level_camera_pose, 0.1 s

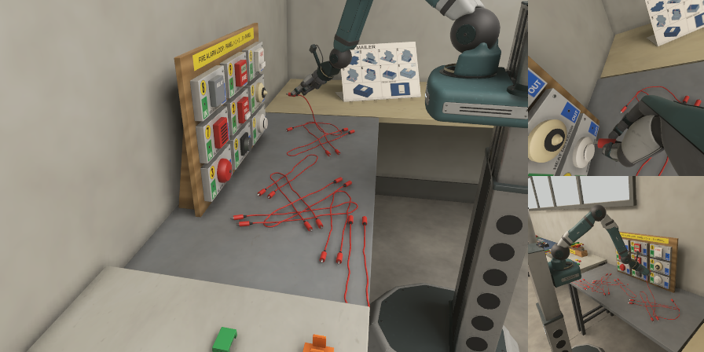R 101 422 1533, -84 54 2, 29 43 86, 1, tips 15 35 124, 16 58 126, 7 45 63. Base. Camera 1442, -2 45 89, 100 4 0
R525606633416554502529543586001t500500500i500500500m500500500 B500500500

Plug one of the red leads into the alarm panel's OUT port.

R521597623415553497529551581000t501514495i502486495
